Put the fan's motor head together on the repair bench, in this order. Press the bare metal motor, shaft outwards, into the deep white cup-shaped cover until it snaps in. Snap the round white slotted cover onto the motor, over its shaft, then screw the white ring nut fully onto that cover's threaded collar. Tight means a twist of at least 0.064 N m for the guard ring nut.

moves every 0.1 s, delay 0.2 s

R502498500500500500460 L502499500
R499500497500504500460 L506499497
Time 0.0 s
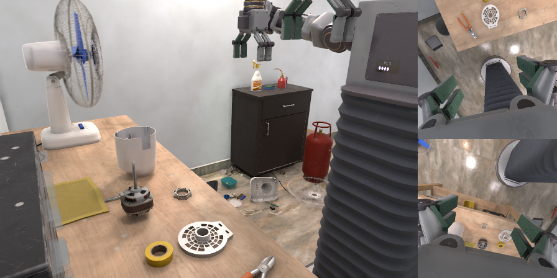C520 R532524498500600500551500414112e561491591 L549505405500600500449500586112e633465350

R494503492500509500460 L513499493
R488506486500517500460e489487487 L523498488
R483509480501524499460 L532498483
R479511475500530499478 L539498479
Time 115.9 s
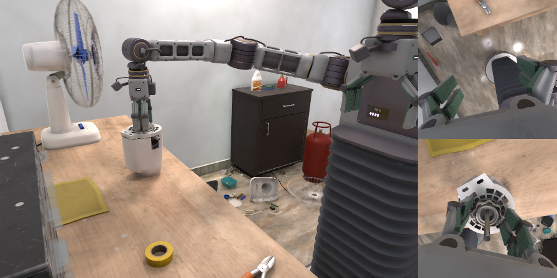C520 R443574485500600500485500599068e530521537 L580540388500600500449500586112e662505334

R502498501500458501500
R502498500500458500500
R502498500500458500500
R502498500500458500500e500498493
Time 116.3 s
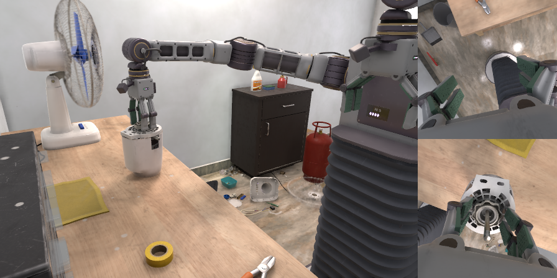C520 R443574485500600500431500573068e530522537 L580540388500600500449500586112e662505334

R502498500500458501500
R502497500500458501500
R502498500500459500500
R502498500500458500500
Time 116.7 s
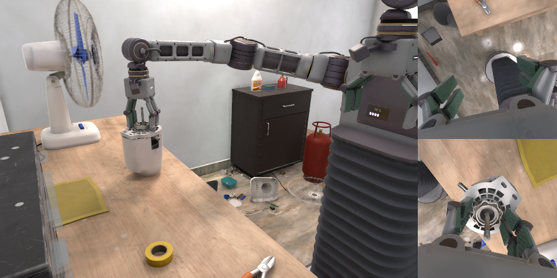C520 R443574485500600500401500511068e530522537 L580540388500600500449500586112e662505334

R502498500500458500500
R502498500500458500500
R502498500500459500500
R502498500500458501500
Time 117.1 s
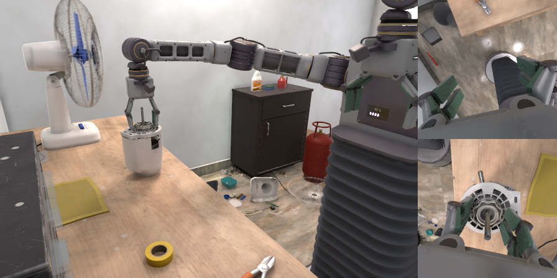C520 R443573485500600500409500458068e530523537 L580540388500600500449500586112e662505334

R502498500500458501500
R502498500500458500500
R502498500500458500500
R502498500500461500500
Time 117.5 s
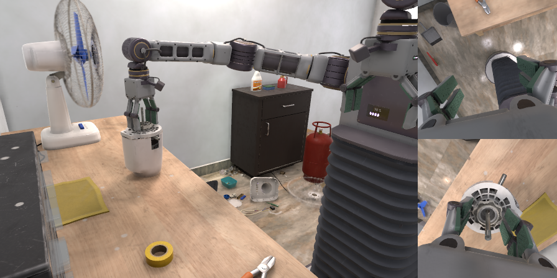C520 R443573485500600500449500414068e530523537 L580540388500600500449500586112e662505333

R502498500500464500500
R502498500500474500500
R502498500500488500500
hold
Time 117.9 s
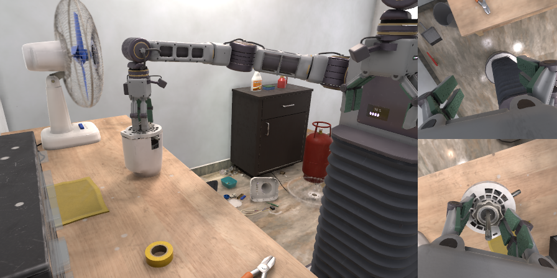C520 R443573485500600500505500400068e530524537 L580540388500600500449500586112e662505334

R502498500500500500481
hold
hold
R502499500
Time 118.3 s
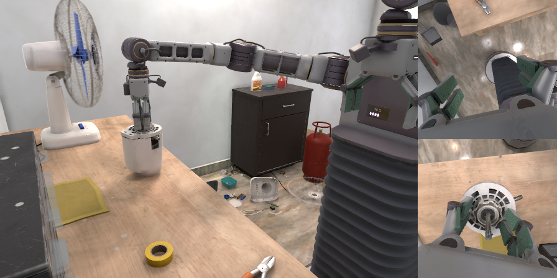C520 R443573485500600500516500401066e530524537 L580540388500600500449500586112e662505334

hold
R502499500500509500492
R502499500500522500500
R502499500500533500500e500496494
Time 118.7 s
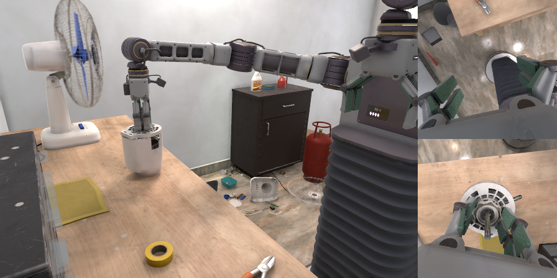C520 R443573485500600500515500401055e530524537 L580540388500600500449500586112e662505333

R502499500500539500500
R502499500500541500500
R502499500500541500500
R502499500500542500500
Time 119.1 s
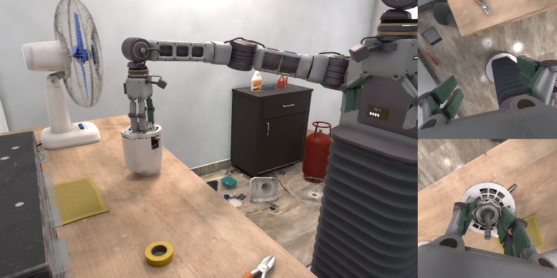C520 R443573485500600500473500404055e530523537 L580540388500600500449500586112e662505334

R502499500500542500500
R502499500500542500500
R502499500500542500500
R502499500500542500500
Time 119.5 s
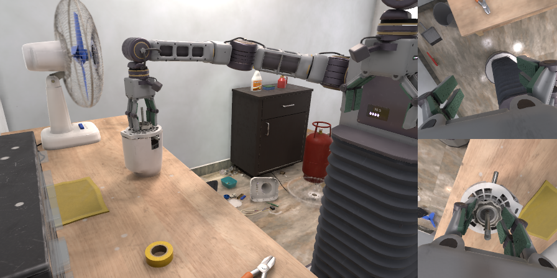C520 R443573485500600500422499437055e530523537 L580540388500600500449500586112e662505334

R502499500500542499500
R502499500500542499500
R502499500500542499500
R502499500500541499500
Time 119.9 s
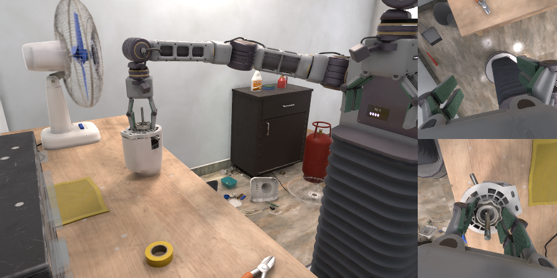C520 R443573485500600499400500494055e530523537 L580540388500600500449500586112e662505334

R502499500500542499500
R502499500500542499500e500496492
R502499500500542499500
R502499500500542499500
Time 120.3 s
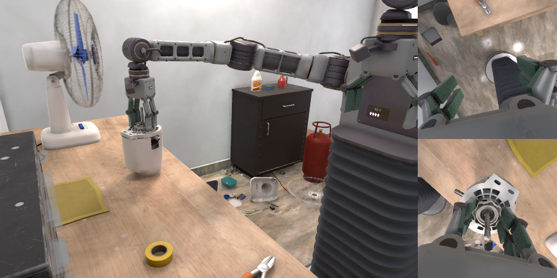C520 R443573485499600500415500553055e530523538 L580540388500600500449500586112e662505334

R502499500500542499500
R502499500500542499500
R502499500500542500500
R502499500499541500500
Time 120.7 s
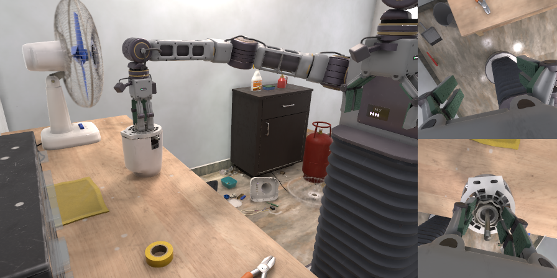C520 R443574485499600500461500592055e530521537 L580540388500600500449500586112e662505334

R502499500499541500500
R502499500500542500500
R502499500500542500500
R502499500499542500500
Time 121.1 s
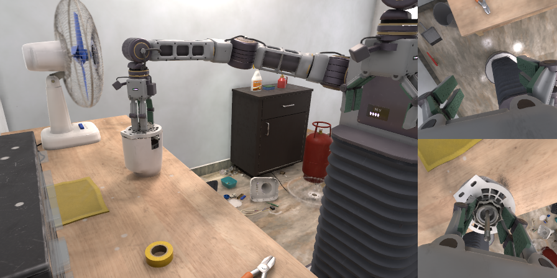C520 R443574485500600500522500598055e530521537 L580540388500600500449500586112e662505334

R502499500500542500500
R502499500500542500500
R502499500500542500500
R502499500500542500500e500499494
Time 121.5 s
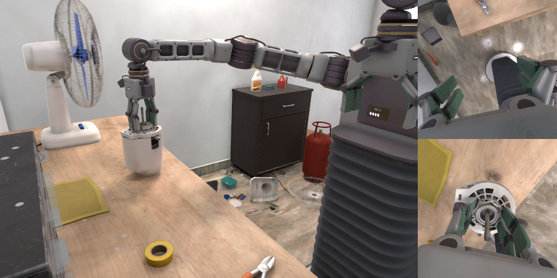C520 R443574485500600500574500567055e530521537 L580540388500600500449500586112e662505333

R502499500500542500500
R502499500500542500500
R502499500500542500500
R502499500500541500500e500496493
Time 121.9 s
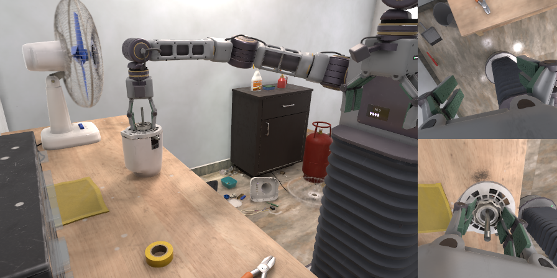C520 R443574485500600500599500512055e530520537 L580540388500600500449500586112e662505333

R502499500500538500500
R502499500500530500513
R502499500500517500500
hold
